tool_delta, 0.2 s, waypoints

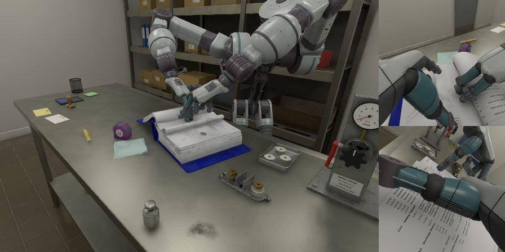R -32 389 1013, -1 100 -7, 50 -5 -86, 108, tips 155 3 40, 30 130 153, 6 131 154. L 32 344 900, -23 91 35, 82 -1 57, 83, tips 22 14 152, 30 -130 154, 8 -50 80. Camera 477, 0 41 91, 100 -1 0

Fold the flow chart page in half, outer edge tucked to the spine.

R500500497500500500499t500498499i500499500m500499500 L500500500500500500501t500500500m500500500
